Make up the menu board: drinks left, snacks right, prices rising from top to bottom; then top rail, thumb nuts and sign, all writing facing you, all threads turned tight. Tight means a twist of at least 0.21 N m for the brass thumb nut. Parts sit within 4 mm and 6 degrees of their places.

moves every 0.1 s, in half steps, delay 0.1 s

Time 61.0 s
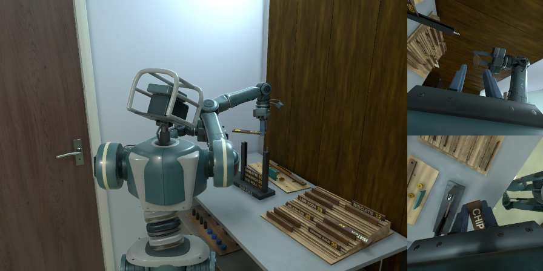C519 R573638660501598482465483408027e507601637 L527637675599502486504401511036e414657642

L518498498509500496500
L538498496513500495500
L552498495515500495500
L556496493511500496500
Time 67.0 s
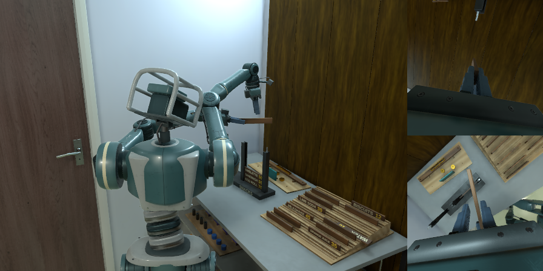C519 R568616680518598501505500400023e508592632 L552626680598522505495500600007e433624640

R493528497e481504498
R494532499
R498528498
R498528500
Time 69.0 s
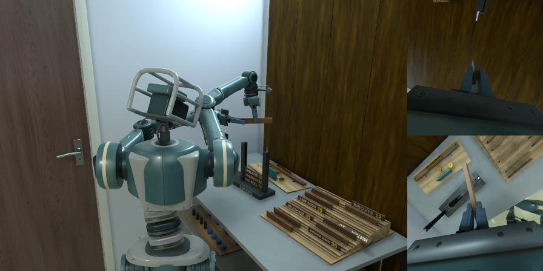C519 R567626680518598501505500400007e503595633 L552626680598522504496500600017e434624640

hold
hold
L489498498
L473496497
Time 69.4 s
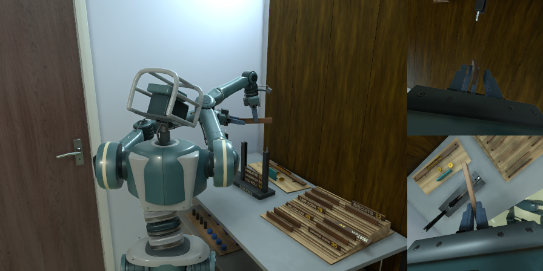C519 R567626680518598501504500400007e503595633 L552626680598522504496500600036e434624640

L446492495503504505500
L414492489511514512500
R500500500500496500500 L396496483516522517500
R498504502500488500500 L397500478521528522500e423476502
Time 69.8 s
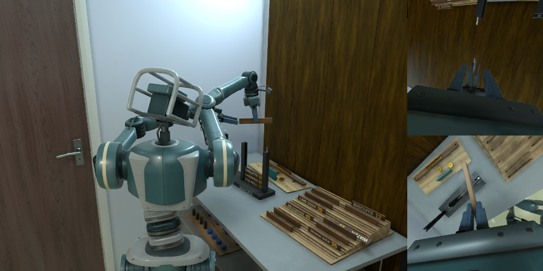C519 R567626680518598501504500400007e503595633 L540625679597526501500496600036e421621643

R499508506500474500500 L409506476524532526500e446472497
R500514510500460500500 L417510476524534528500
R500518512500450500500 L424512477524534528500
R501520514500444500500 L430512480524534526500
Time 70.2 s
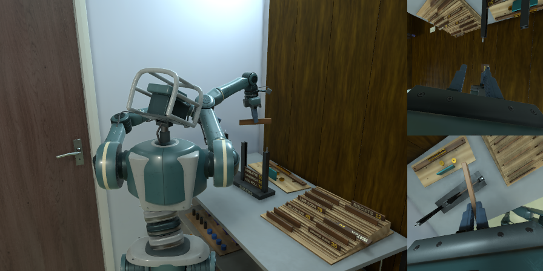C519 R567628682518598505528499404007e502594632 L517626673587546484528480594036e406615642

R499522515502442500500 L434514479524534528500
R499524515502442500500 L439514480524532528500
R499526513500442500500 L441516482526534527500
R499528513500442500500e509490496 L443516483524534526500
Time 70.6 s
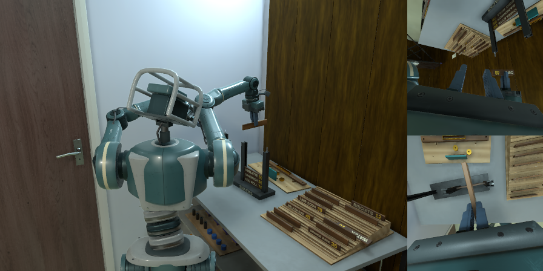C519 R567632685515598511563500422007e502594631 L505628669573564476551472581036e404611641

R499530513500442500500e511488496 L444516485524532526500
R499530513500442500500 L446514485524530526500
R499532513500442500500 L446514485524532528500
R499534513500442500500 L448514486524532528500
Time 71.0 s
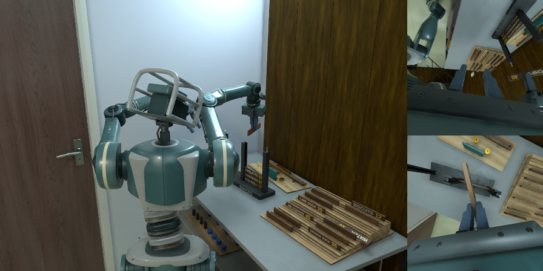C519 R566640688508598516593499462007e505592631 L490632665549583475577472557036e403605639

R498536511500442500500 L451514488524532526500e495470487
R498536511500442500500 L451512488524532526500
R498538511500442500500 L451512488524532526500
R499540513500442500500 L451514488524532528500
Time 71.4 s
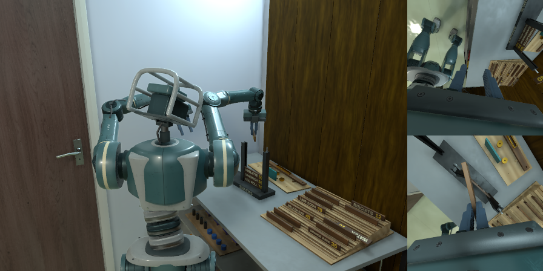C519 R566647690501598518600499501007e508592632 L481635663529594481592479534036e401600636

R498540511500444500500 L455512489524530526500
R498536509500448500500 L459510490521528522500
R497530507500458500500 L468508492516524519500
R499522504500472500500 L479504496511516514500
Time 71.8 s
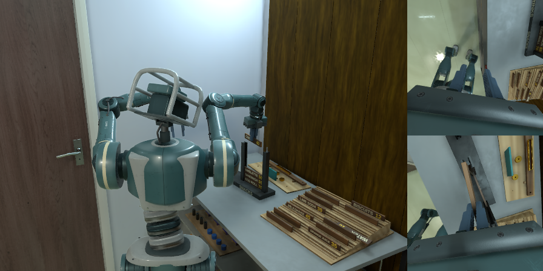C519 R566656693494599516591499542007e513593634 L470638660507600494599494509036e398596634

R501512504502486500500 L489502498506508507500
R500504502502496500500 L496502499502502502500
hold
hold
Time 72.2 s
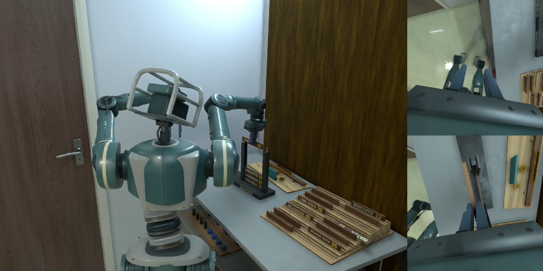C519 R566659693492598515584499554007e515594635 L467639660500600500600500501036e398595633

hold
R509500502495500497500
R516500507491500494500
R518502509489500494500
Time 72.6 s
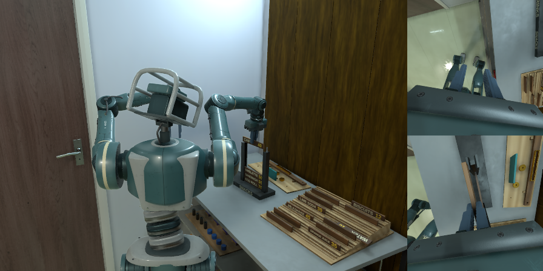C519 R567659694494599512584499554007e517596636 L467639659500600500600500501036e398595633

R515504505491500494500
R509510504
R502518502
R497514505500500502500
